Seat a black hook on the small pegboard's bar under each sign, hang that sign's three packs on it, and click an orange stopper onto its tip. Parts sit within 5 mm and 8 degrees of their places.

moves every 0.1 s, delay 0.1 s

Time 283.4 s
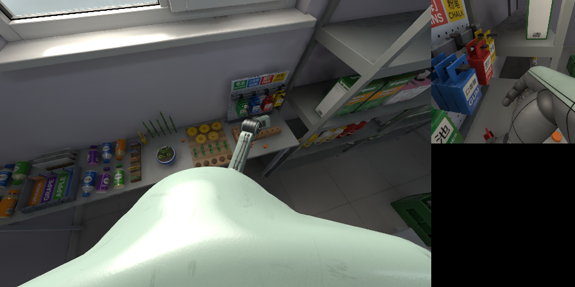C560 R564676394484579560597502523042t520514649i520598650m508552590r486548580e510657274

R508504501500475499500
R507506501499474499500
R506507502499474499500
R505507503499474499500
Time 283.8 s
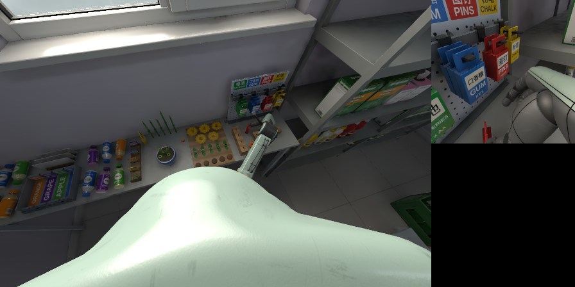C560 R566678394465580549581500559042t520514649i519598650m508552590r486548580e517656275

R505508502499473499500
R505507502499475499500
R504505502499480499500
R503503501499487499500
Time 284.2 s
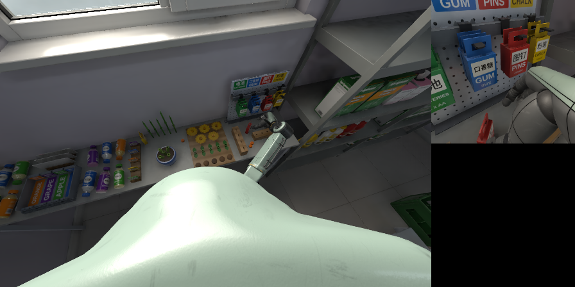C560 R567682394451581531553500585042t520514649i519598650m508552590r486548580e528650282

R501501500500494499500
hold
hold
hold
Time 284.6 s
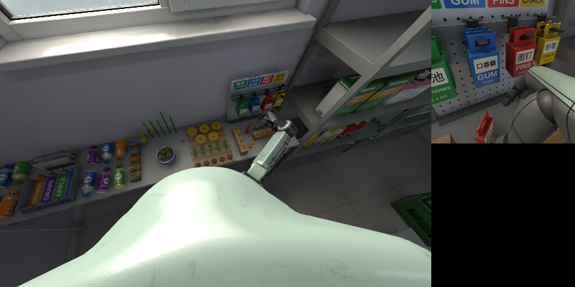C560 R568682394449582527546499589042t520514649i519598650m508552590r486548580e532648285

R497505502
R494510504
R490515505
R488519506
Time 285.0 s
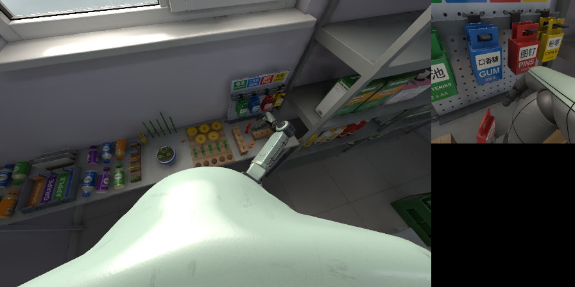C560 R566685395449582527546499589042t520514649i519598650m508552590r486548580e531648285

R487520507
R488518507500500500500
R491514505
R494510503
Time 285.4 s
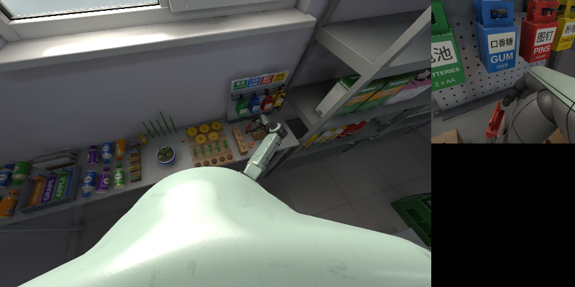C560 R561693398449582526545500589042t520514649i519598650m508552590r486548580e529649285

R497505501500500500500
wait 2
Rt500503500i500498500
Rt500506500i500495500
Rt500506500
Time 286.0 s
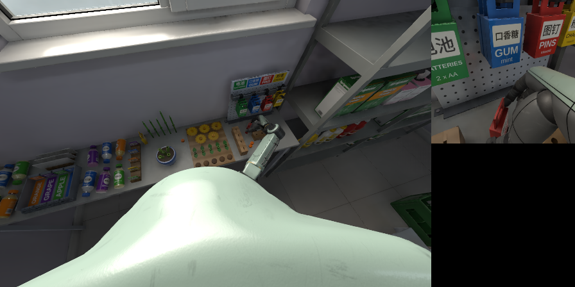C560 R560695399449582526545500589040t520516649i519597650m508552590r486548580e528649285

Rt500505500i500495500
Rt500504500i500495500
Rt500503500i500495500
Rt500501500i500498500
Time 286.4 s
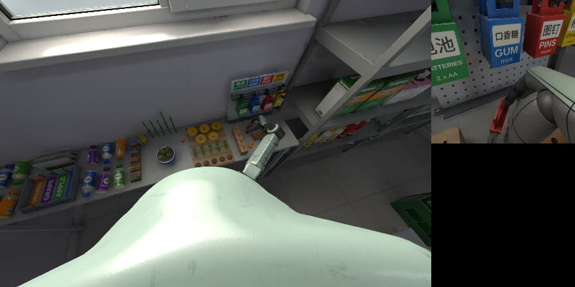C560 R560695399449582526545500589032t519521649i520591650m508552590r486548580e528649285

Rt501505499i501494499m500500498r500500498
Rt500510498i501489498m500499496r500500496
Rt501512498i502488498
R500499500t500512498i501488498m500500496r500500496
R500496500m500500496r500500497
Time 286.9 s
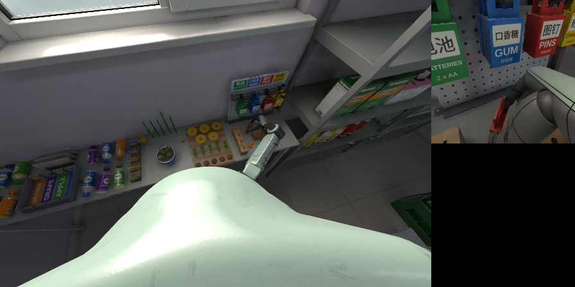C560 R560695398449582526545500589027t520524648i520588650m508552587r486548577e528649285

R501490499500501500500t501510499m500500496r500500497
R505481497500504500500i501490499m500500496r500501497
R511473495500509500500t501508499i501492499m500500496r500501497
R521467491500517500500t501507499i501494499m500500496r500501497
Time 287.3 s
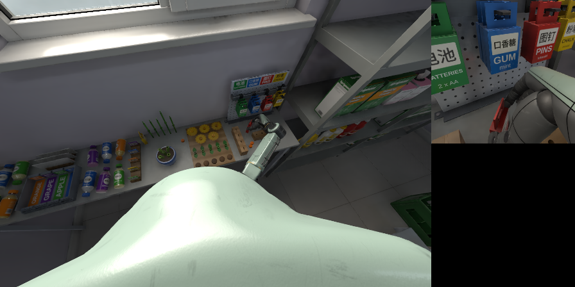C560 R561691398450582528548500588027t519524648i519587650m508552581r486549573e528649284

R528462490500523500500t501505499i501495499m500501497r500501497
R530460495500526500500t501503500i501496500m500502499r500501499
R530459503500528500500t500502500i500497500m500501502r500500501
R528459512500529500500t500504500i500495500m500500503r500500502
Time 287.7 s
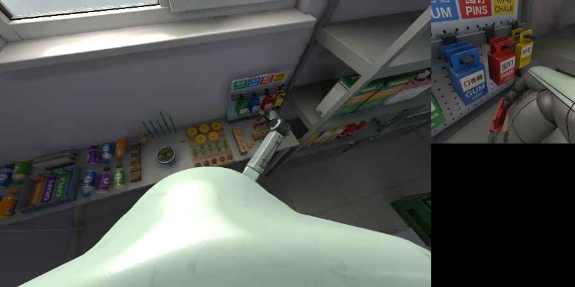C560 R572675395461582542573500568028t520523648i520588650m508553577r486550569e525652281

R526460518500528500500i500496499
R519468519499522499500t500503500i501497500m500500502r500500502
R512477516499516499500i501498500m500500502
R506488509500509499500t500502500i500499500m500500503r500499503
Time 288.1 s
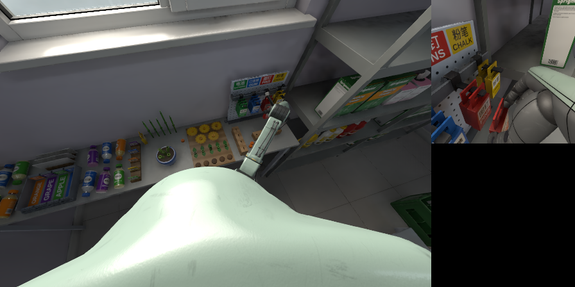C560 R584658402480582554594500535029t520523649i519588650m508553580r486550571e526647289

Rm500500503r500499503
R500500500500500500500t500501500m500500503r500499503
Rm500500503r500500502
Rr500500502
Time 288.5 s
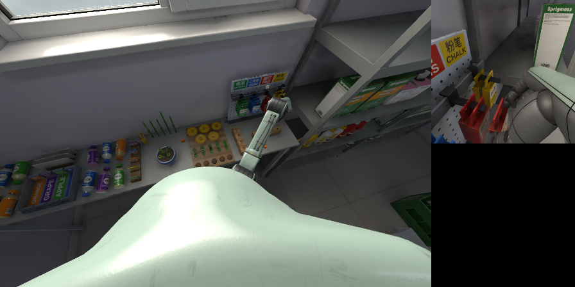C560 R586655404485582555596500527029t519523649i519589650m508553584r486549574e527646293

R499501502i500499500m500500502
R499501504r500500502
R498500508501500500500
R497500512502500501500m500500501
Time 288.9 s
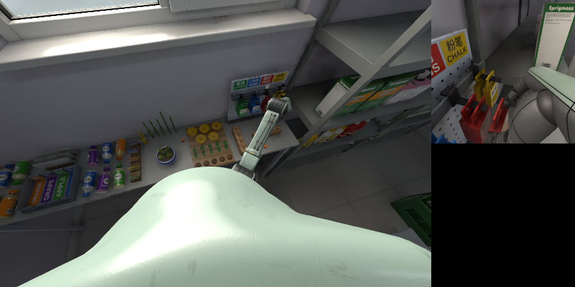C560 R586656405485582555596500527030t519522649i519589650m508553586r486549577e527645293

R496500516502500501500t500501500
R495500517
R495500514501500500500
R496500510
